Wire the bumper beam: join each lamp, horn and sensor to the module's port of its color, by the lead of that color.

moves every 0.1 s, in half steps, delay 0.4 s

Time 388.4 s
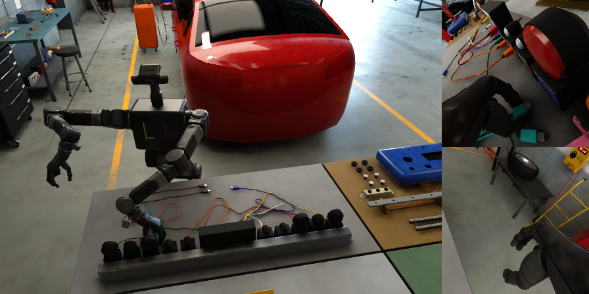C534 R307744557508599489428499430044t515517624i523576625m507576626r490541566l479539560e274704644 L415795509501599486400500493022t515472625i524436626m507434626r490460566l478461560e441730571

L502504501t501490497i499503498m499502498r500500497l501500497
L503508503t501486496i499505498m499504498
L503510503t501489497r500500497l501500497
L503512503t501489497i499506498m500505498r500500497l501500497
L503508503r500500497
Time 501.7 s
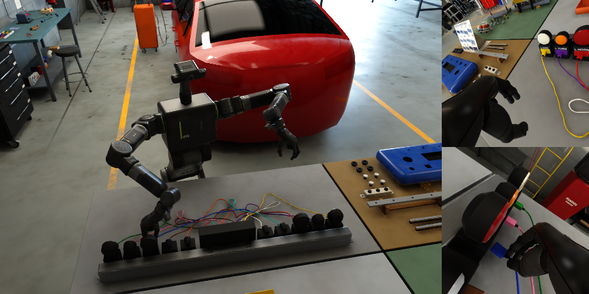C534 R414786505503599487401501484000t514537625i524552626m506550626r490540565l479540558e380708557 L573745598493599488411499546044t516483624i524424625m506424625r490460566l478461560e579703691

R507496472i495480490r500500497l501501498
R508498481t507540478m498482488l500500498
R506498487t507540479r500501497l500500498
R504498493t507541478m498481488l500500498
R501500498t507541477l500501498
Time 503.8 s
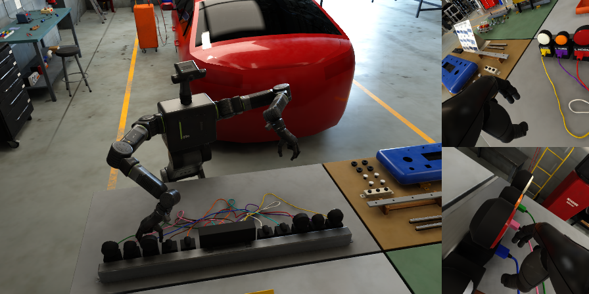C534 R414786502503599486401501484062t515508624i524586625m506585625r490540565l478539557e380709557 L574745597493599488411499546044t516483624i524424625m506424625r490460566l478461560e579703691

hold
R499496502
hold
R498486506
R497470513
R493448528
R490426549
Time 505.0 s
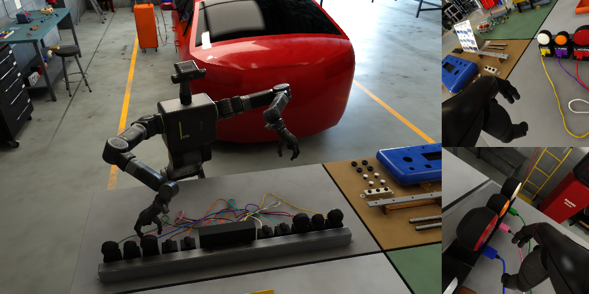C534 R413776508503599486401501484060t515509624i524584625m506584625r490540566l478539559e375703559 L573745597493599488411499546044t516483624i524424625m506424625r490460566l478461560e579703691

R482430610e465450539
R483442592e476454535
R488460565e485464527
R492476538e495472519
R496490515
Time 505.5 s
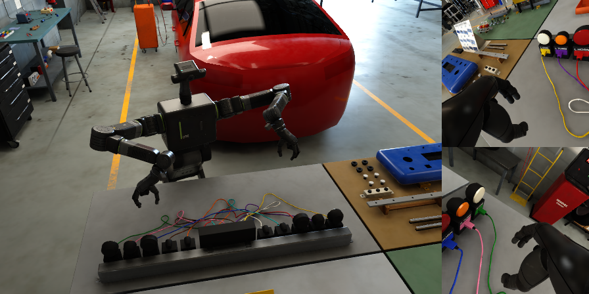C534 R409755534503599486401501484060t515509624i524584625m506584625r490540566l478539559e361692568 L573745598493599488411499546044t516483624i524424625m506424625r490460566l478461560e579703691

hold
hold
hold
hold
R500498500
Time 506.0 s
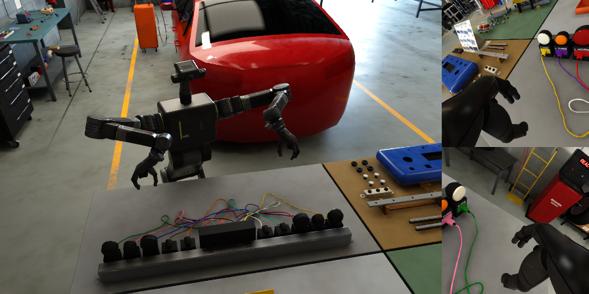C534 R406746549503599486401501484060t515509624i524584625m506584625r490540566l478539559e356683574 L573745598493599488411499546044t516483624i524424625m506424625r490460566l478461560e579703691

hold
R501498498
hold
hold
hold
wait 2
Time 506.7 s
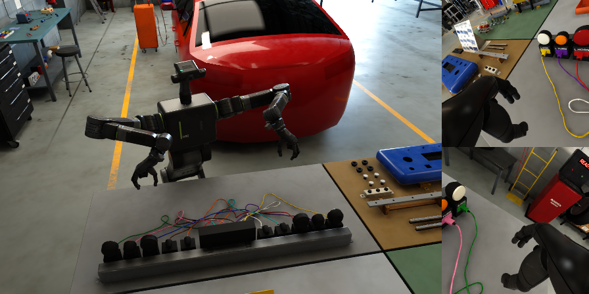C534 R407746549503599486401501484060t515509624i524584625m506584625r490540566l478539559e357683574 L573745598493599488411499546044t516483624i524424625m506424625r490460566l478461560e579703691

hold
hold
hold
hold
hold
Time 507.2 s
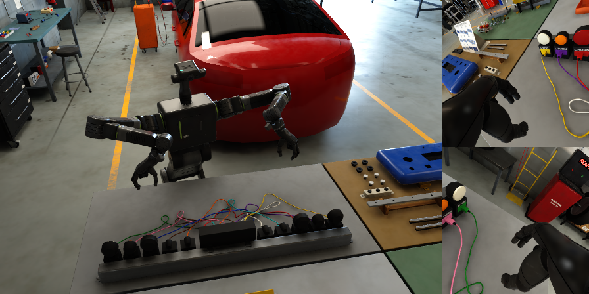C534 R407746549503599486401501484060t515509624i524584625m506584625r490540566l478539559e357683574 L573745598493599488411499546044t516483624i524424625m506424625r490460566l478461560e579703691

hold
hold
hold
hold
hold
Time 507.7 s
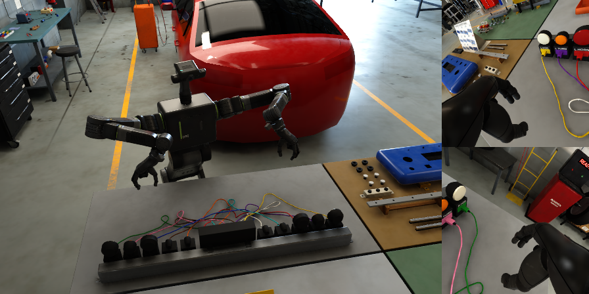C534 R407746549503599486401501484060t515509624i524584625m506584625r490540566l478539559e357683574 L573745598493599488411499546044t516483624i524424625m506424625r490460566l478461560e579703691

done
